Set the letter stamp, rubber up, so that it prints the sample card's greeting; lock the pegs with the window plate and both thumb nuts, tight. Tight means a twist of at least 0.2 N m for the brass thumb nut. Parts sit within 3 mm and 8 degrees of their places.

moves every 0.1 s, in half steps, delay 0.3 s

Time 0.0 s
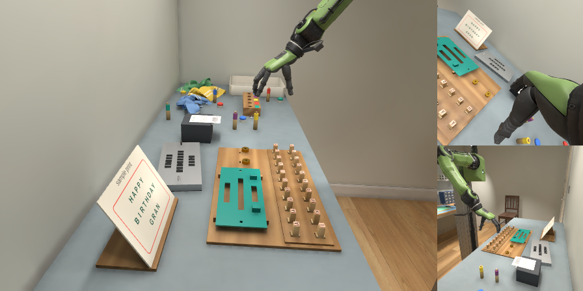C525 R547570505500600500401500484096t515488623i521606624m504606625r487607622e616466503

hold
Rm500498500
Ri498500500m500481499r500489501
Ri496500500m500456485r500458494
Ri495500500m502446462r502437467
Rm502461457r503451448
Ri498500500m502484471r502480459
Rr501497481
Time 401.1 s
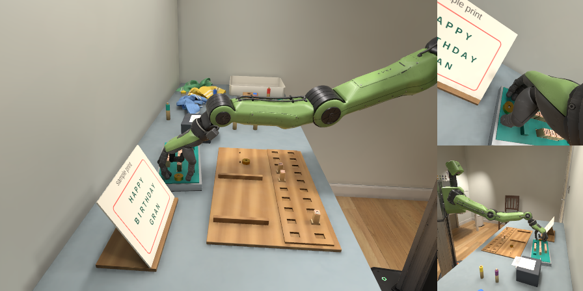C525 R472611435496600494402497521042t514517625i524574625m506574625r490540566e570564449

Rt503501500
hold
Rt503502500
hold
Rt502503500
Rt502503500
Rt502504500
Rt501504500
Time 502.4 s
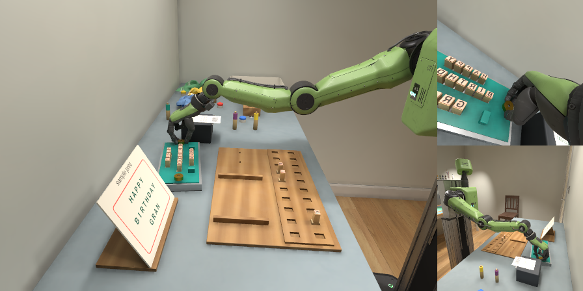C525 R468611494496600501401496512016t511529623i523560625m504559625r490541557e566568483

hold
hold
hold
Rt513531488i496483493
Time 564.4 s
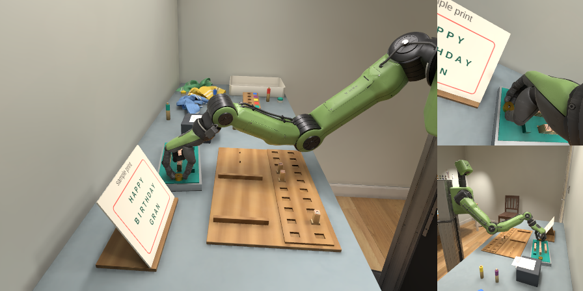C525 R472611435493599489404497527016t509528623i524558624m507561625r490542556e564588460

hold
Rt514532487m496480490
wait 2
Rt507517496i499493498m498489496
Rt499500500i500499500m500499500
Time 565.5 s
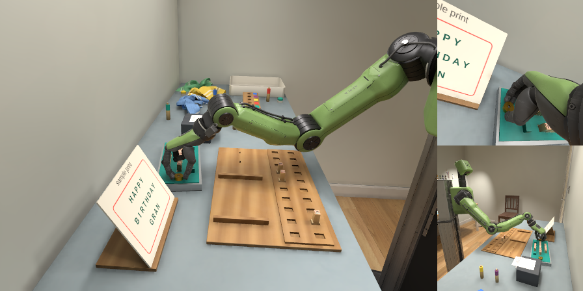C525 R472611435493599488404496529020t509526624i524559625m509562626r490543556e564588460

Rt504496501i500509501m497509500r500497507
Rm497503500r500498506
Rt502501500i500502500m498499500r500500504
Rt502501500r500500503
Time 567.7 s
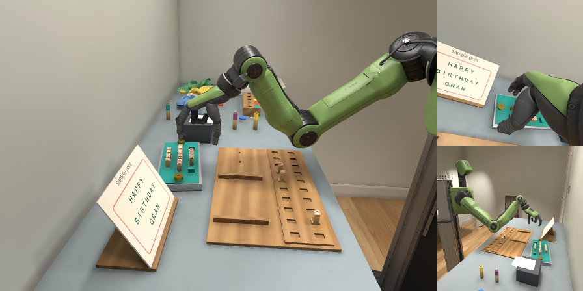C525 R487580430492599486404496529073t515503624i524591625m506590625r490540566e560584458

hold
hold
hold
hold
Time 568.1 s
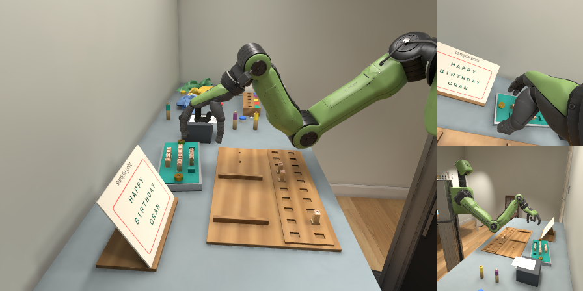C525 R489579430492599486404497528073t515503624i524591625m506590625r490540566e560584457

hold
hold
hold
hold
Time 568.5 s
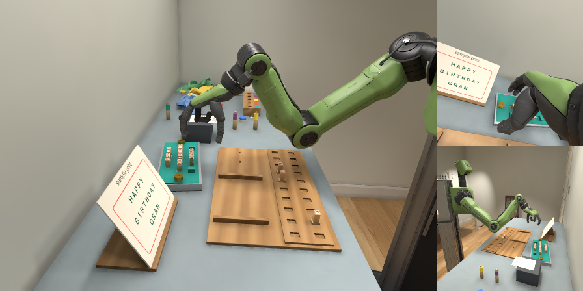C525 R489579430492599486404497528073t515503624i524591625m506590625r490540566e560584457

hold
hold
hold
hold
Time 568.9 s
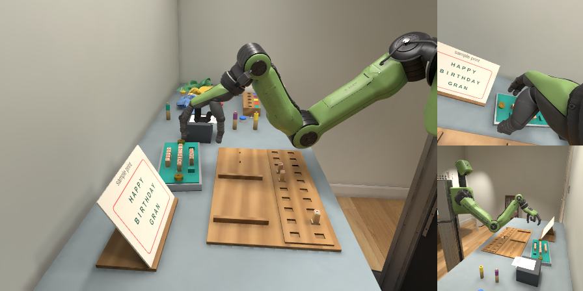C525 R489579430492599486404497528073t515503624i524591625m506590625r490540566e560584457

done
